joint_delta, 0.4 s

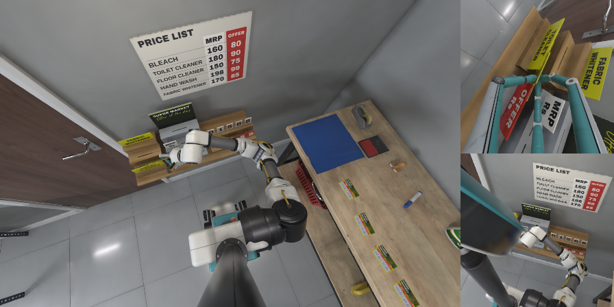R joints 56 12 -58 113 -136 81 -117, 466 236 71, 37 58 -73, 85 9 51, 0, tips 0 -7 198, 4 3 198, -3 3 198. Torso joints 355. Base. Camera 63 -18 955, 36 -9 -93, -24 -97 0

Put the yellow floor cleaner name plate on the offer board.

R504498502499503503501549t500529487i466479479m535478478 B500500500
